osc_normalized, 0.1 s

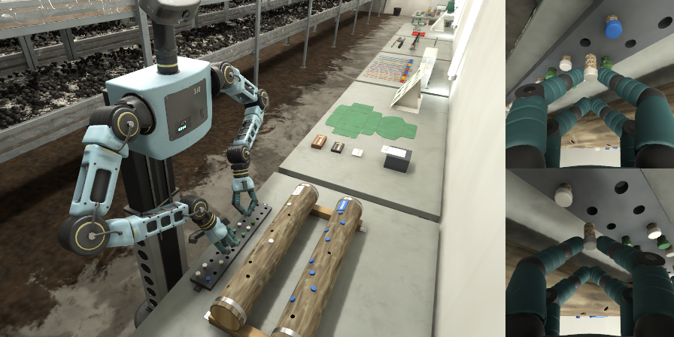R 312 -76 77, 37 35 -86, -70 71 -1, 10, tips 18 -13 131, 19 13 132, -19 6 130, -19 -5 130. L 273 100 77, 38 -35 -86, 70 71 2, 10, tips 19 14 130, 19 -12 131, -19 -4 131, -19 7 131. Base. Camera 720 -733 898, -38 74 -55, 88 47 3

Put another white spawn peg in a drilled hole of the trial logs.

[0.027, -0.003, 0.069, -0.003, -0.115, 0.000, 1.00, 0.000, 0.000, 0.000, 0.000, 0.000, 0.000, 0.000, 0.000, 0.000, 0.000, 0.000, 0.000, 0.057, 0.072, 0.068, 0.001, -0.120, 0.000, 1.00, 0.000, 0.000, 0.000, 0.000, 0.000, 0.000, 0.000, 0.000, 0.000, 0.000, 0.000, 0.000, 0.000, 0.000, 0.000]
